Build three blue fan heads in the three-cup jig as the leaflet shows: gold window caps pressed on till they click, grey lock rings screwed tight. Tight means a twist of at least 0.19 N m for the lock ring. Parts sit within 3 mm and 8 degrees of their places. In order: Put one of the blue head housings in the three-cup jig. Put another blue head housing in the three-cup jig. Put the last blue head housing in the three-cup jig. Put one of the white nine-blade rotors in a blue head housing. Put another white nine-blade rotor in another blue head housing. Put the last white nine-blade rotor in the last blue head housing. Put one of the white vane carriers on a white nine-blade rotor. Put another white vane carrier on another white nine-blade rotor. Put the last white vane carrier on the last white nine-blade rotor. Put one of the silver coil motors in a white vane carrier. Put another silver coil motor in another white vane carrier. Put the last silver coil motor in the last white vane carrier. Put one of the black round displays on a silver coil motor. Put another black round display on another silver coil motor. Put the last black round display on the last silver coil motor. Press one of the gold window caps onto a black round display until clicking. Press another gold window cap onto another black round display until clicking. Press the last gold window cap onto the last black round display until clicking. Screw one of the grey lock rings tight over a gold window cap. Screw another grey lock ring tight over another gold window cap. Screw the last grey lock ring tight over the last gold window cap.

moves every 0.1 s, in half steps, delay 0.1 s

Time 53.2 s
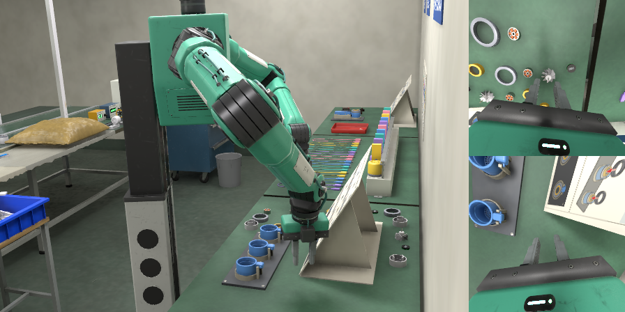C515 R536651543499599513600500503030e498540474 L547654685500600501556499583029e527559766

R610506466498548498500 L498498500
R611506474496548500500e553514523
R609506482494548502500e562516529
R610504494492550502500e568522536
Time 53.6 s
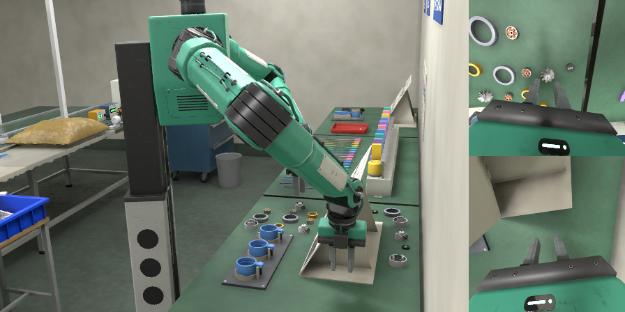C515 R562652535504599511593500462030e508542479 L547654685500600501556499583029e527559766

R607504508492556504500e575526544
R594506533490564505500e583530556
R575510560488568507500
R557512581490564509500
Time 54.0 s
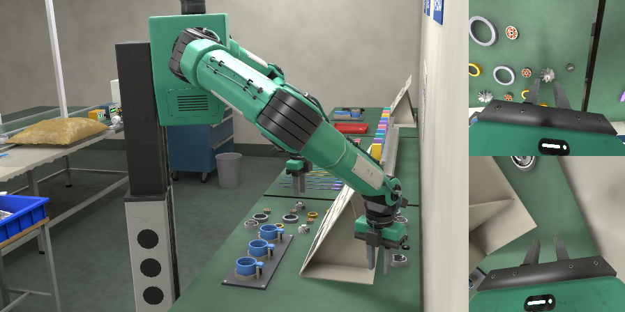C515 R583654539503600504568501427030e524548489 L547654685500600501556499583029e527559766

R545512588493556510500
R539508584494546508500
R538500576494536506500
R531496562496530504500
